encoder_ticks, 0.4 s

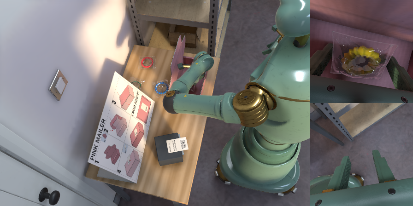R joints -1 74 -55 136 10 -66 -83, 284 -299 769, 53 3 -85, 11 -99 3, 40. L joints 70 24 -98 99 72 -100 -36, 470 113 776, 33 17 -93, 48 -88 0, 94. Torso joints 315. Base. Camera -101 709 2153, 39 -25 -88, -71 -69 -12
2035,2895,1423,3599,2166,1295,1105,40,2849,2326,930,3174,2863,908,1635,94,315,0,0,2048

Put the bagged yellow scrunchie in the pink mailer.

2036,2896,1424,3599,2167,1295,1104,40,2847,2323,927,3169,2859,911,1633,110,315,0,0,2048
